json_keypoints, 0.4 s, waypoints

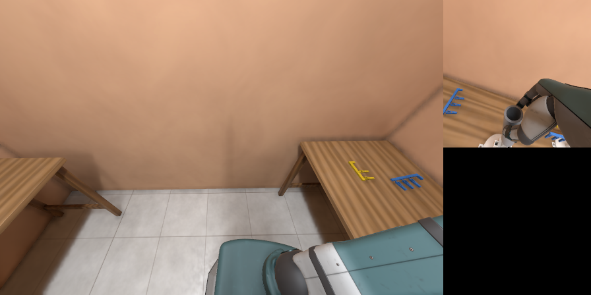R 274 -625 401, 30 1 -95, -11 -99 -5, 18, tips 15 23 124, 15 67 125, 7 45 63. Base. Head 8 46. Camera 19 183 719, 68 9 -72, 13 -99 0
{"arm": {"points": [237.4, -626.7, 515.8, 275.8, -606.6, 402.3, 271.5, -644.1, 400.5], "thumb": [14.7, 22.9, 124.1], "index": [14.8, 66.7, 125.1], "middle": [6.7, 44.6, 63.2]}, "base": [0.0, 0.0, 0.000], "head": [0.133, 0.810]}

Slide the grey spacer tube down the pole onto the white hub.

{"arm": {"points": [172.7, -628.2, 477.8, 233.0, -639.6, 374.0, 224.3, -660.8, 373.8], "thumb": [15.9, 39.7, 120.1], "index": [17.3, 50.9, 120.7]}}
